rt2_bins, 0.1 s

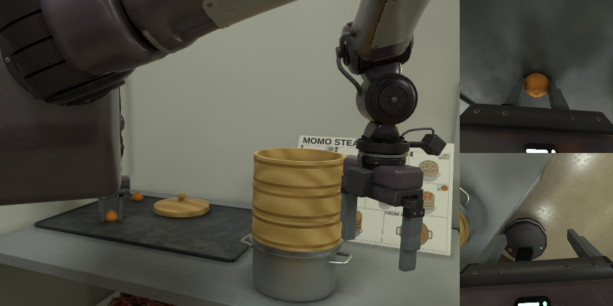R 473 -176 183, 0 0 -100, 0 -100 0, 110. L 194 630 19, 0 0 -100, 100 -6 0, 41. Base. Camera 61 -628 400, 37 92 -15, 93 -38 1

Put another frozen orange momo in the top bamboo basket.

0 128 128 128 128 128 128 0 128 128 129 128 128 128 184 128 128 128
